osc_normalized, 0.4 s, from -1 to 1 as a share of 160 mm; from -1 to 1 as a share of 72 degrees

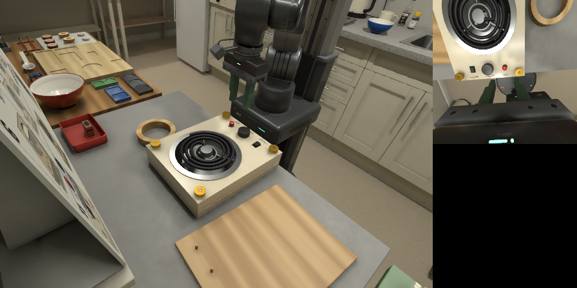R 388 113 998, 1 0 -100, -1 -100 0, 40. Base. Camera 841 507 1345, -53 -55 -65, -76 65 8

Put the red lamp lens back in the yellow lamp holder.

[-0.116, -0.003, 0.153, -0.002, 0.003, -0.001, -0.27, 0.000, 0.000, 0.000]
